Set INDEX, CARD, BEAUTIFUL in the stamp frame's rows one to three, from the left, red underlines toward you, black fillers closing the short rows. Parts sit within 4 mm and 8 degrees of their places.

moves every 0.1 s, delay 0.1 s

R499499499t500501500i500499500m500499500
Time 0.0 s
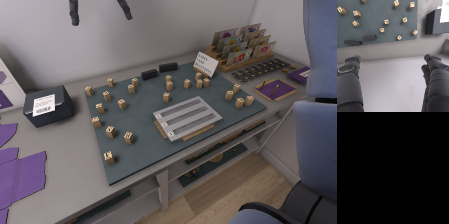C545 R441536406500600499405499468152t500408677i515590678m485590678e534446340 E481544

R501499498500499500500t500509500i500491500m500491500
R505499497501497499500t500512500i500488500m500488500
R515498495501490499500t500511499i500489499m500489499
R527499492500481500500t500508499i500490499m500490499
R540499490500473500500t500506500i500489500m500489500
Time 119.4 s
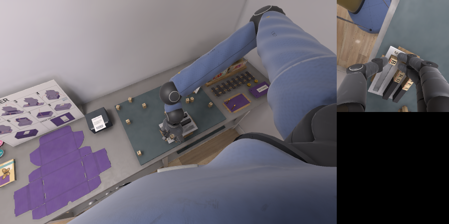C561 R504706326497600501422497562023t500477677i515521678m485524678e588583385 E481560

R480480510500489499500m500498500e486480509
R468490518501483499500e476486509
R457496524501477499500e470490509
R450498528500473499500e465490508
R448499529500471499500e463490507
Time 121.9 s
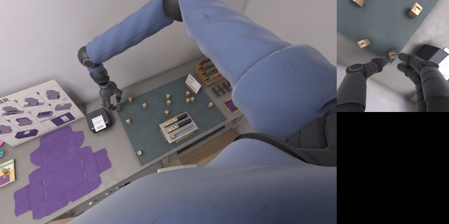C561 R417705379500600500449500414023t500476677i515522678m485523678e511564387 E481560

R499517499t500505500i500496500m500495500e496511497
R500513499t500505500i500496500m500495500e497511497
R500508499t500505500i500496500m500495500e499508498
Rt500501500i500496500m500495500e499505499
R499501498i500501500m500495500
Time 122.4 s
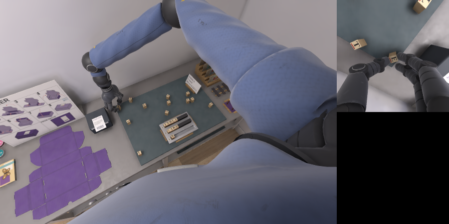C561 R418712379500600500449500414013t500482677i515519678m485516678e509568386 E481560

Rt500499500i500501500m500495500
Rm500495500
Rm500495500
Rt500503499i500498499m500499499
Rt500506498i500496499m500498499
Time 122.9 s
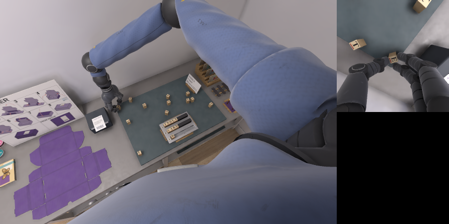C561 R417712379500600500449500414011t500481677i515520678m485509678e509569386 E481560

R500499499t500507498i500495499m500498499
Rt500505498m500498499
Ri500494498
Rt500503499
R502495498500498500500i500493498
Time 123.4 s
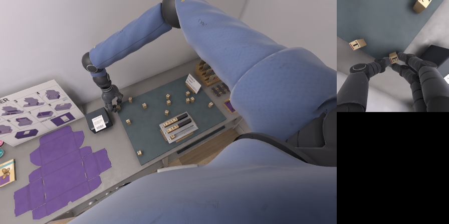C561 R417712379500600500449500414007t500484676i515520678m485507677e509569386 E481560

R505489496500495500500
R513479492500486500500
R521470488500476500500e515468508
R529471484500467500500e521463509
R535479482500461500500e522468508
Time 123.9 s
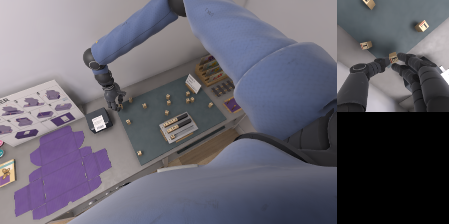C561 R424703376499600500473500404007t500484676i515519678m485507677e514561388 E481560

R537490481500459500500e520473506
R536495481500459500500
R536499480500460499500e524494506
R536500480500460499500e529503506
R537499481500459499500e535508506
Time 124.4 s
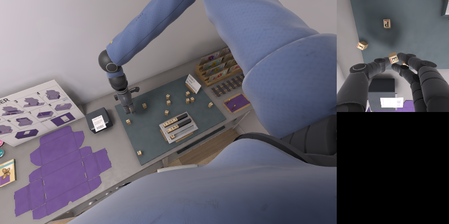C561 R444699366498600501547501412007t500484676i515519678m485507677e526547392 E481560

R537498481501459499500e533507505
R537500480501459500500e527498504
R535500480501459500500e527499503
R536499480501458499500e533506503
R536499481501459499500
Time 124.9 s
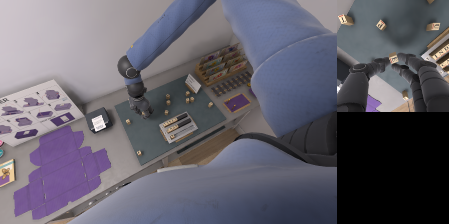C561 R464698356497600502595503470007t500484676i515519678m485507677e541547394 E481560

R536498481501459499500e540514501
R536500480501460499500e539516499
R537500480501460499500e543519498
R535499481501459499500e540514497
R536501480501459499500e545521494
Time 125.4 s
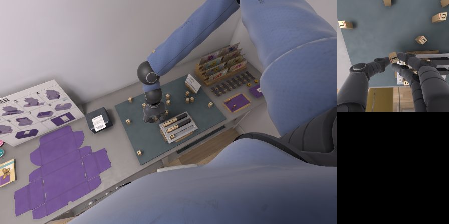C561 R484698346497600502590502544007t500484676i515519678m485507677e561553394 E481560

R536498481502459499500e541512494
R537500480502459499500e546518491
R535499481502459499500e547518489
R535500480501460499500
R532500482501463499500
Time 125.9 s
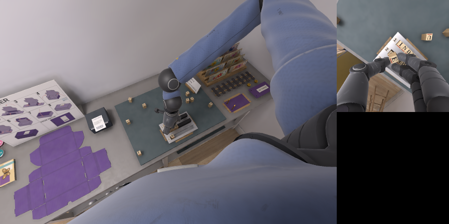C561 R503699336496600502533499594007t500484676i515519678m485507677e583563390 E481560

R526505485501470499500
R519510489501479499500
R509511494501489499500
R503508498500496499500
R500504499500499500500
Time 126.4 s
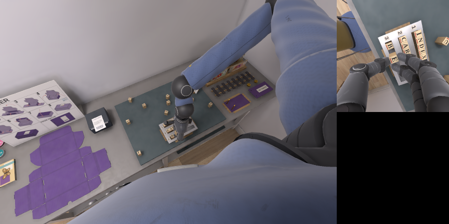C561 R513703330496600502493497600007t500484676i515519678m485507677e594567387 E481560

hold
hold
hold
R496501497
R493503495501500499500
R493504495
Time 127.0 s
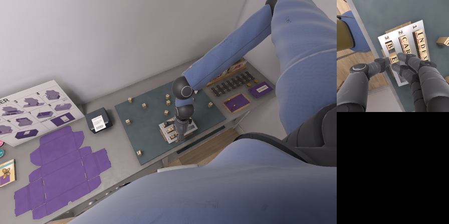C561 R513704330496600502493498600007t500484676i515519678m485507677e594569387 E481560

R494502496501501499500
R497501497e495500501
hold
hold
R499498499
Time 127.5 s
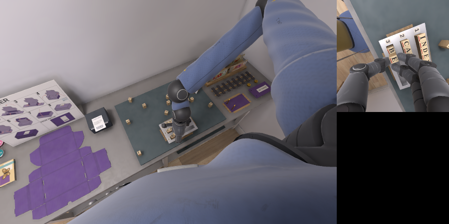C561 R512706329497600503493496600007t500484676i515519678m485507677e588570388 E481560

hold
R498501499
R498503498
R498504498
R499504498
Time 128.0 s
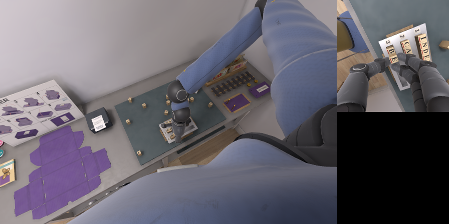C561 R511707329497600503493496600007t500484676i515519678m485507677e588570388 E481560

R499504498
R498504498
hold
hold
hold
